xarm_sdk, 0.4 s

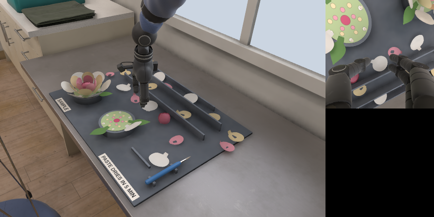R 539 -406 76, 13 16 -98, 71 68 21, 49, tips 0 -36 177, 15 35 178, -15 35 178. Base. Camera -132 -900 634, 69 41 -60, 53 -85 3
arm.set_servo_cartesian([539.0, -405.6, 76.4, 168.0, -1.4, 134.1])
arm.set_gripper_position(274)
arm.move_thumb(0.0, -36.4, 176.5)
arm.move_index(15.2, 35.2, 178.1)
arm.move_middle(-15.2, 35.2, 178.3)
base.move(0.0, 0.0, 0.0)

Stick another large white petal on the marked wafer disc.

arm.set_servo_cartesian([561.9, -403.2, 71.0, 166.2, 0.1, 139.1])
arm.set_gripper_position(291)
arm.move_thumb(0.0, -38.4, 176.5)
arm.move_index(15.2, 36.0, 178.0)
arm.move_middle(-15.2, 36.2, 178.2)
base.move(0.1, 0.0, 0.0)
